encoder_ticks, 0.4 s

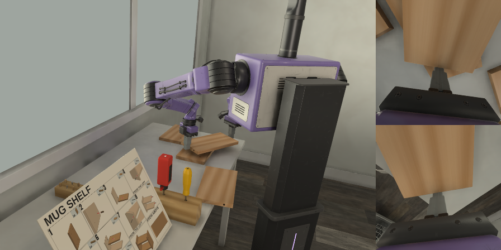R joints 47 18 121 65 15 102 -99, 563 -128 815, 1 -1 -100, 97 26 0, 0. L joints 63 40 86 90 44 84 -43, 482 173 814, -1 2 -100, -96 -27 0, 0. Torso joints 845. Base. Camera -856 740 1458, 87 -36 -34, -36 -93 7
2578,2248,3427,2785,2214,3208,924,0,2768,2499,3024,3075,2546,3001,1557,0,845,0,0,2048

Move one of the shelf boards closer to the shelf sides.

2578,2241,3429,2787,2222,3208,924,0,2766,2498,3030,3079,2550,2991,1559,0,845,0,0,2048
